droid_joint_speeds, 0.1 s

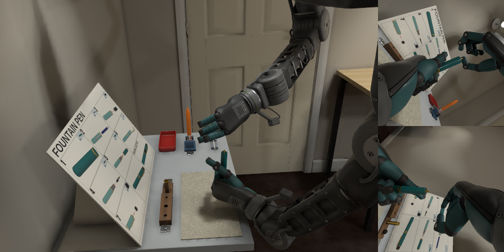R joints -31 27 -48 120 -79 -30 17, 285 -35 192, 83 -21 -51, 33 93 16, 7, tips 17 31 106, 18 63 107, 6 44 73, -10 40 65. L joints -10 3 -44 44 -2 74 92, 229 -63 101, 10 -95 31, -98 -14 -11, 0, tips 65 -96 79, 23 -46 57, 5 -44 52, -12 -42 47. Torso joints 575. Base. Camera 309 643 559, 0 -90 -44, -100 3 -6

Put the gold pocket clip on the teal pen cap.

[0.09, -0.36, 0.07, 0.13, 1.06, -0.69, -0.62, 0.90, 0.000, 0.000, 0.000, 0.000, 0.000, 0.000, 0.000, 0.000, 0.000, 0.000, 0.000, 0.000, 0.00, 0.00, 0.00, 0.00, 0.00, 0.00, 0.00, 1.00, 0.000, 0.000, 0.000, 0.000, 0.000, 0.000, 0.000, 0.000, 0.000, 0.000, 0.000, 0.000, 0.000, 0.000, 0.000, 0.00]
